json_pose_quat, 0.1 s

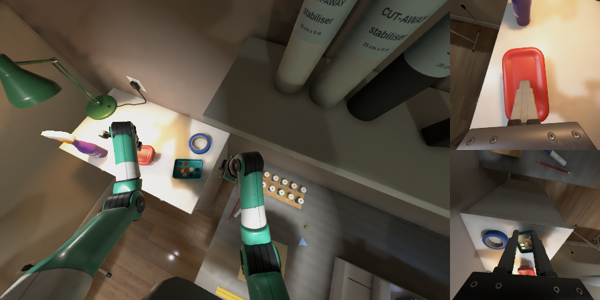R 374 93 127, -1 35 -94, -100 -6 -1, 26. L 304 509 78, -13 36 -92, 94 33 0, 0. Base. Camera 251 23 737, 33 14 -93, 40 -92 0
{"right": {"position": [0.374, 0.093, 0.127], "rotation": [0.125, -0.715, 0.676, 0.127], "gripper": 0.026}, "left": {"position": [0.304, 0.509, 0.078], "rotation": [0.161, -0.567, -0.800, -0.112], "gripper": 0.000}, "base": [0.000, 0.000, 0.000]}

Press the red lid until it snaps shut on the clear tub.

{"right": {"position": [0.374, 0.093, 0.128]}, "left": {"position": [0.302, 0.508, 0.089], "rotation": [0.157, -0.568, -0.801, -0.109], "gripper": 0.026}}
